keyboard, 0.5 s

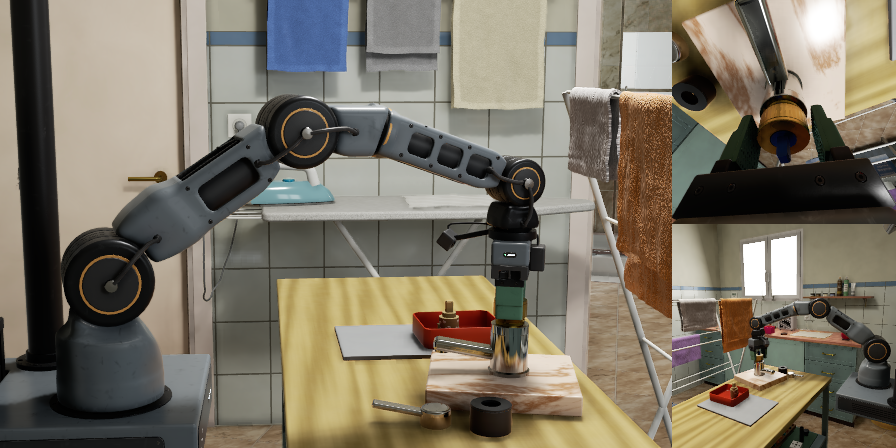R 260 359 1425, 0 100 0, 24 0 97, 57. Base. Camera 493, 0 16 99, 100 0 0

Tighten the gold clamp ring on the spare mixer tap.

> r1 e19 x18
